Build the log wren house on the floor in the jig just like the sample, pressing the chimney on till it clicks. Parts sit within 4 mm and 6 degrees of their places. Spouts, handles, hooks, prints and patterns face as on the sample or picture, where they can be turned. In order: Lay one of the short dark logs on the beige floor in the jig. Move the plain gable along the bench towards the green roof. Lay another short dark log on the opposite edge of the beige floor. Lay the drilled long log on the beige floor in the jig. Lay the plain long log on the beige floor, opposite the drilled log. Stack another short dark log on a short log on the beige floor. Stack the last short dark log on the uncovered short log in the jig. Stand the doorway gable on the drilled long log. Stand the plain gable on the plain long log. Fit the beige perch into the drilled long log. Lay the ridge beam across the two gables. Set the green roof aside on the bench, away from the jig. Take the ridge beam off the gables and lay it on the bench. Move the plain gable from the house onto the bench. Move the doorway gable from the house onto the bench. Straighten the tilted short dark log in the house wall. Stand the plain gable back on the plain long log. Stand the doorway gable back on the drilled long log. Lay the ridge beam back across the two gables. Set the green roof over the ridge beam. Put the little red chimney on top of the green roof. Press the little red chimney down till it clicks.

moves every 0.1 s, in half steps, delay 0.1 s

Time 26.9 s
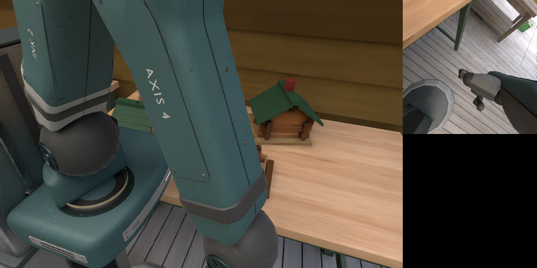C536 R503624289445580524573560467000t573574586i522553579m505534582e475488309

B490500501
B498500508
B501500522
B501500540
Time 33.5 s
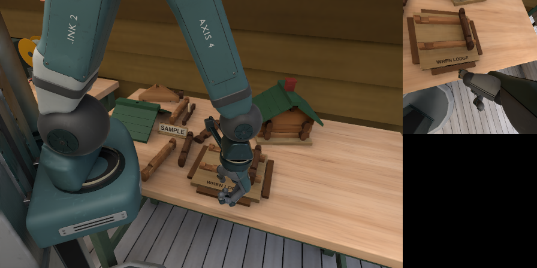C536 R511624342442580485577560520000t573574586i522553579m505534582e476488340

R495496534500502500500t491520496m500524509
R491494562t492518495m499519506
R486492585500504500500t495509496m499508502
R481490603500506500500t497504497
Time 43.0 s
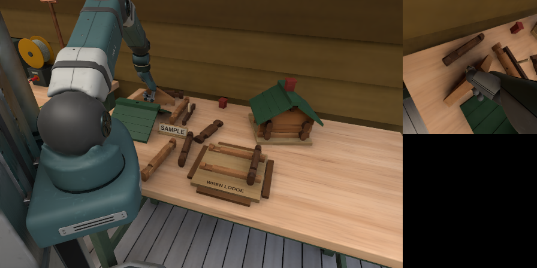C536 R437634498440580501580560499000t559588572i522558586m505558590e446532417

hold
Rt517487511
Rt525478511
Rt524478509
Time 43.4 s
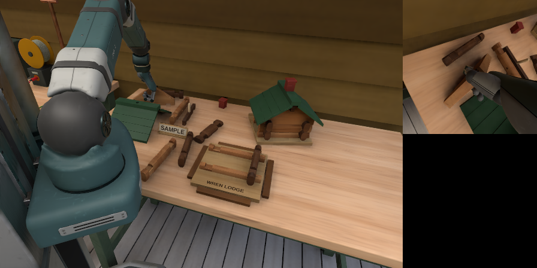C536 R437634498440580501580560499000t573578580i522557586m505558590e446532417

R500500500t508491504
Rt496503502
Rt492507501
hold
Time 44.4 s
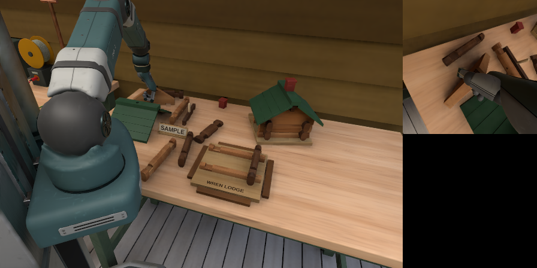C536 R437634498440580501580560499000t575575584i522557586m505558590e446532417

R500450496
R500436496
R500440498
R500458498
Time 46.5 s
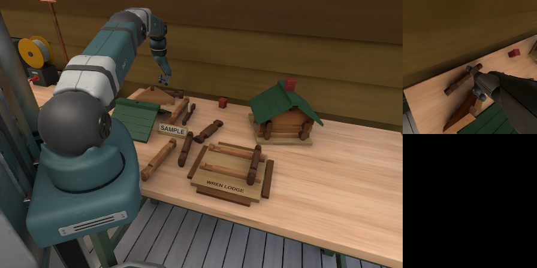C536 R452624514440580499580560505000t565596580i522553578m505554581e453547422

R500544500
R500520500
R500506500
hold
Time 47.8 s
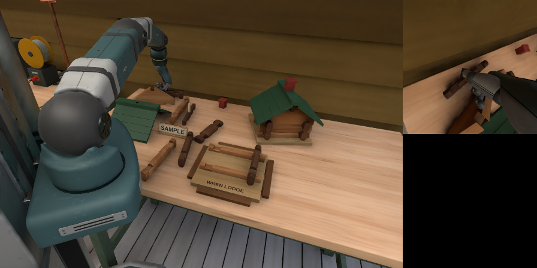C536 R452632514440580499580560506000t570580585i522553578m506536581e453551423

hold
R500512500m500499500
R500528500
R500546502
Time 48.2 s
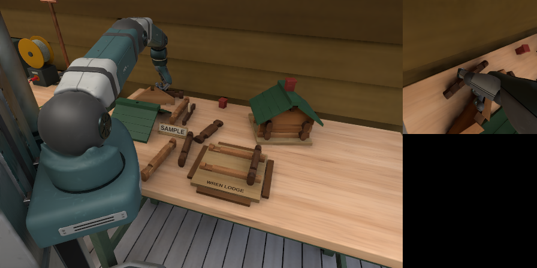C536 R452633514440580500580560506000t574574585i522553578m506534582e453552423

R500554504
R500544504
R500526502
R500510500
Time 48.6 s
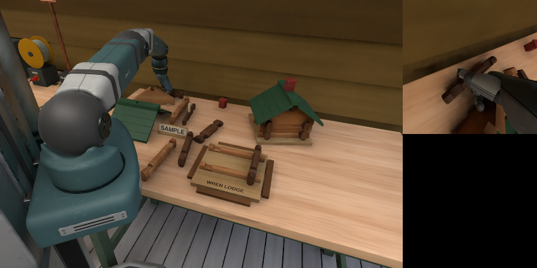C536 R452643515440580499580560506000t574574585i522553578m506533582e453560424

hold
hold
Rt486510495
Rt486510496
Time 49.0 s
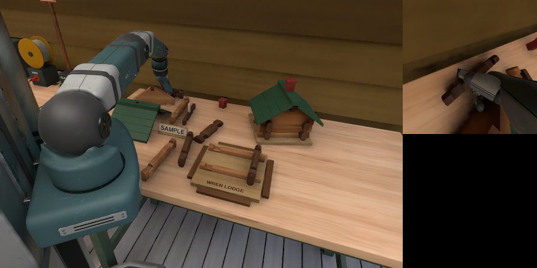C536 R452644515440580499580560506000t573574585i522553578m506533582e453561424

Rt489507496
Rt494503498
Rt498501497
Rt501500497
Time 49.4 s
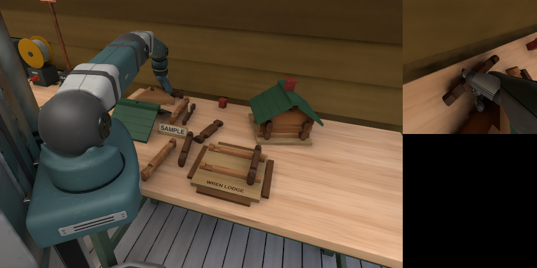C536 R452644515440580499580560506000t562583581i522553578m506533582e453561424

Rt503498498
Rt503496499
Rt501498498
Rt493503500
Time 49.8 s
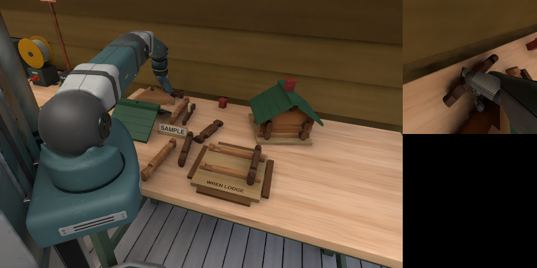C536 R452644515440580499580560506000t564581578i522553578m506533582e453561424

Rt491504502
Rt491505501
R500500500t489508496
Rt487509492
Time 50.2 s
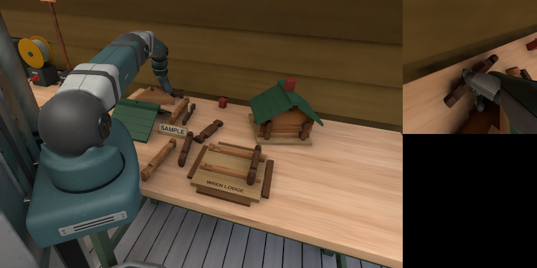C536 R452644515440580500580560506000t560582579i522553578m506533582e453561424

hold
Rt490506494
Rt492503495
Rt494501497
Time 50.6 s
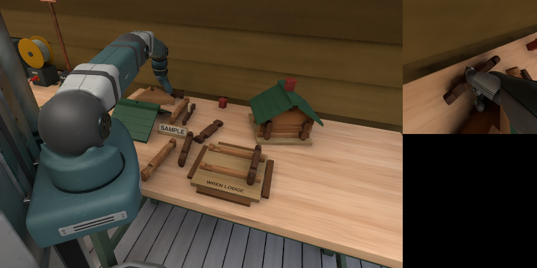C536 R452644515440580499580560506000t559588574i523554578m506533582e453561424

hold
R500498500
R500490500
R500478500
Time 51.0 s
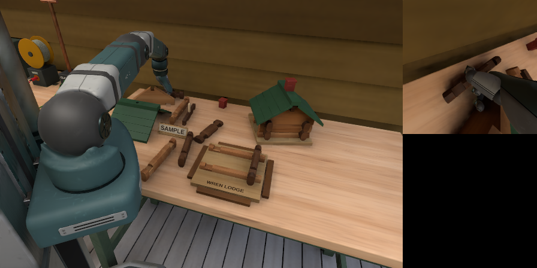C536 R452644515440580499580560506000t559587572i522553578m506533582e453561424

R500460500
R502446498
R502434500
R502432498
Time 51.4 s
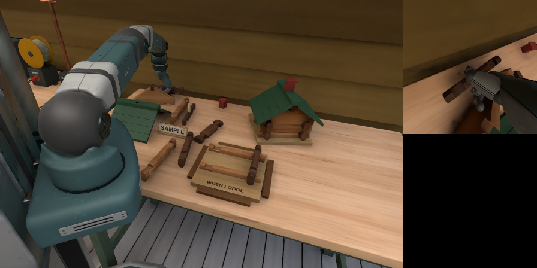C536 R452635515440580500580560506000t559587572i522553578m506533582e453554424

R503436488500504500500
R509444476500512500500
R518452457500522500500
R525464439498530500500
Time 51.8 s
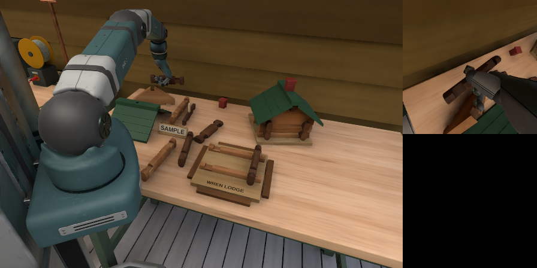C536 R453624513440580502580560503000t560587572i522553578m506533582e454544421

R527476427498534502500
R531486423498538500500
R535498421498538500500
R535508423498538500500
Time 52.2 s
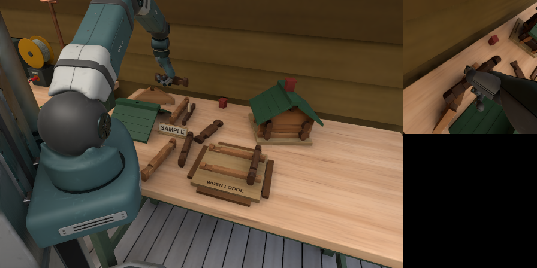C536 R460618498442580518577560480000t559587572i522553578m506533582e456520409

R535512423498538500500
R537512424498538500500
R537512424498538500500
R539514424498540500500
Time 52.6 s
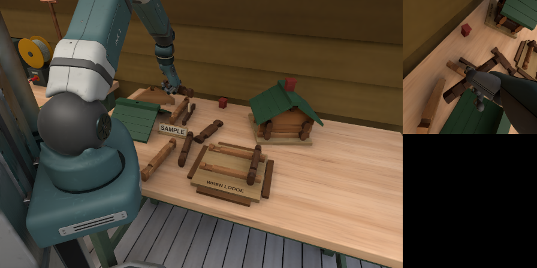C536 R466620485448579531570561462000t559587572i522553578m506533582e458512403

R541514426498540500500
R543514424498538500500
R543514422498538500500
R543514422498538500500
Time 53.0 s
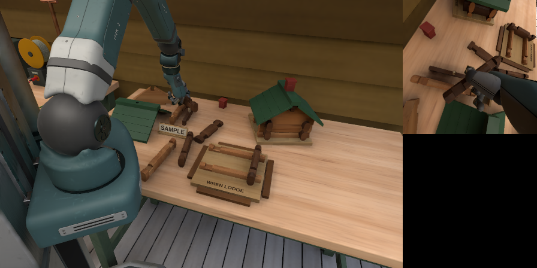C536 R475623469458579545556561444000t560587573i522553578m506533582e461505396

R545514424500538500500
R547514424500540500500
R547514422498540500500
R550512420498540502500
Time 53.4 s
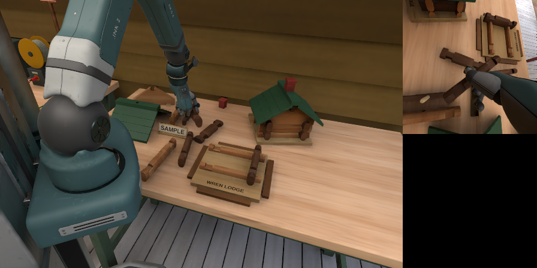C536 R485626454472579555538561431000t560587572i522553578m506533582e465501389

R550514420498538500500
R550514420498538500500
R552514420498538500500
R554514418498538500500
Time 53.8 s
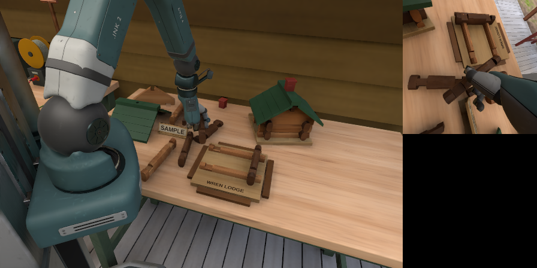C536 R496629437488579559517561422000t560587572i522553578m506533582e469498383

R552514420500538500500
R545512428500534500500
R534508445498526500500
R524506463498518500500
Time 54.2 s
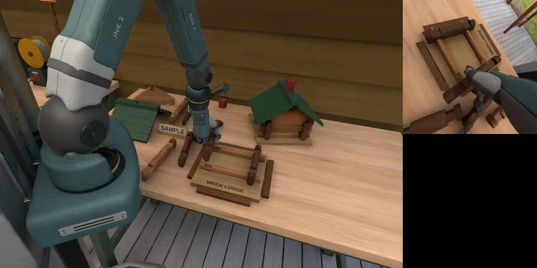C536 R508632419505580560494561421000t559587572i522553578m506533582e476497376

R513504481
hold
hold
hold
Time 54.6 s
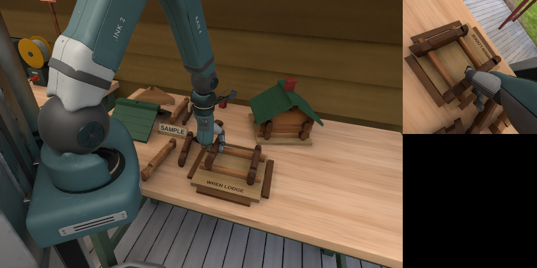C536 R511633416508580560489560421000t559587572i522553578m506533582e477497375

hold
hold
hold
R498502504
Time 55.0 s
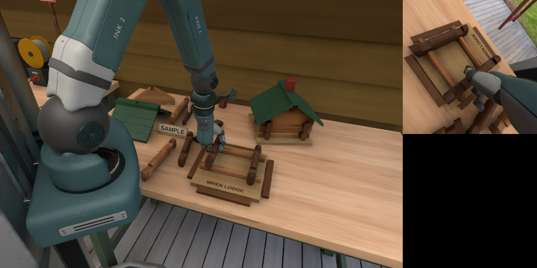C536 R510633416508580560489560421000t560587572i522553578m506533582e477497375

R496506508
R496508508
R498508502500500500500
R500512500
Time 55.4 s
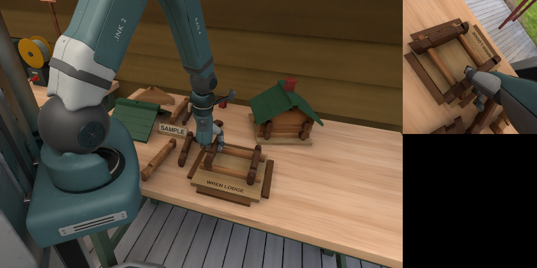C536 R510634417508580560489560421000t559587572i522553578m506533582e477498377

R500518500
R500520500
R500518500
R500514500500502500500
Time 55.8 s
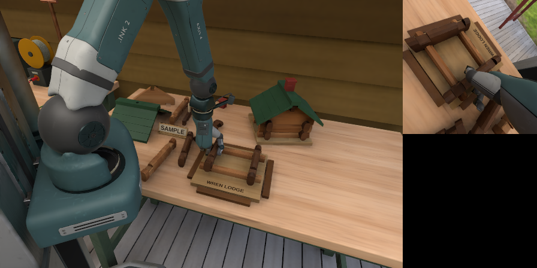C536 R510638417508580560489560421000t559587572i522553578m506533582e479499378

R500510500500504500500
hold
hold
R500500500
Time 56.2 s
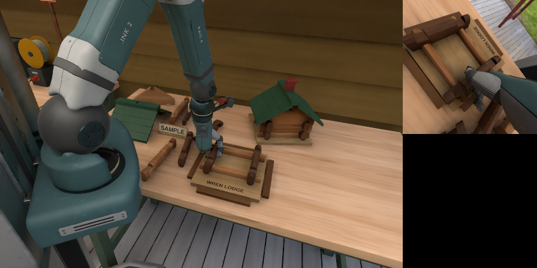C536 R510640417509580560488560421000t560587572i522553578m506533582e480501380

hold
Rt511493506
Rt521482511
Rt526475511
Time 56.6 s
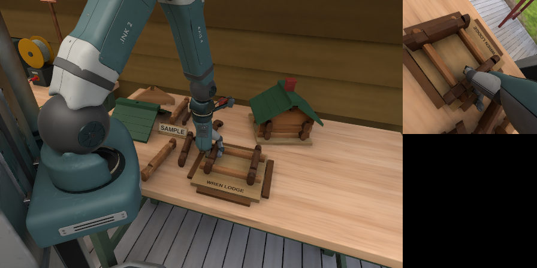C536 R510640417509580559488560421000t570581578i522553578m506533582e480501380

Rt512488506
Rt498501501
Rt491508499
Rt493507499
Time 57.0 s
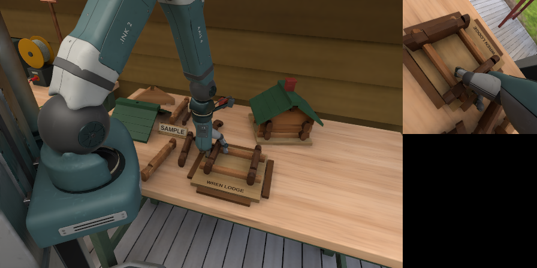C536 R510640417509580559488560421000t580570584i522553578m506533582e480501380

Rt496504499
hold
hold
R498492500
R496482500
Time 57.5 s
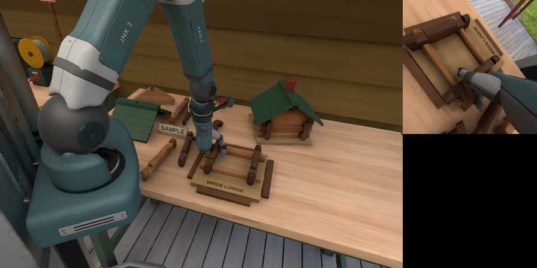C536 R510640417509580559488560421000t574575583i522553578m506533582e480501380

R496466502
R496454506t500500501
R489452522
R480460541500498500500t500499501
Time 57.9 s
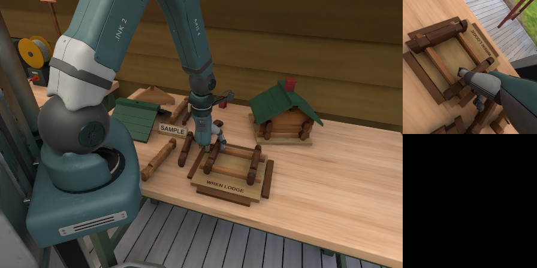C536 R509632418509580560488560421000t574576583i522553578m506533582e475496376

R471476567500496500500
R464490585500494500500
R460498596500494500500
R456500600500494500500
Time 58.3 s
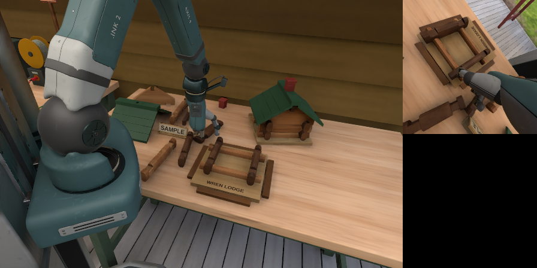C536 R503628430508580560490560421000t574575584i522553578m506533582e471496379

R454500600500494500500
R456498600500494500500
R457498602500494500500
R457500602502494500500
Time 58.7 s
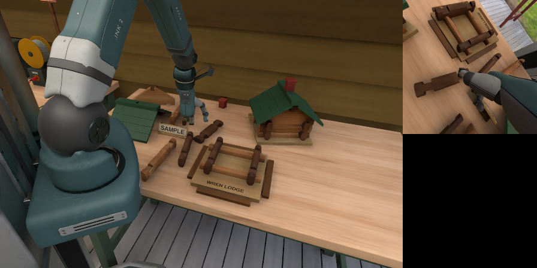C536 R493628454505580559493560420000t574575584i522553578m506533582e466504392

R456500600502494500500
R456498600502494500500
R456500600502494500500
R458504598
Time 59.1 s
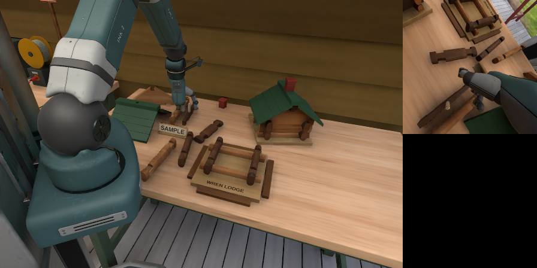C536 R484627475503580560496560420000t574575584i522553578m506533582e462513403

R460512592500496500500
R464516583500494500500
R473518561
R482516537
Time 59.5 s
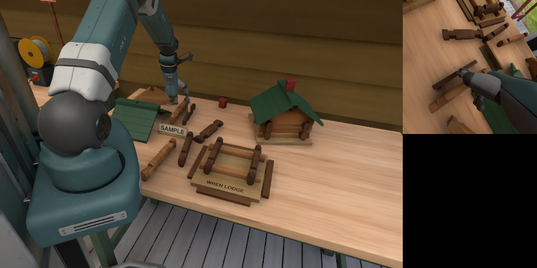C536 R476630492501581559498559419000t574575584i522553578m506533582e459522411

R493510518
hold
hold
hold
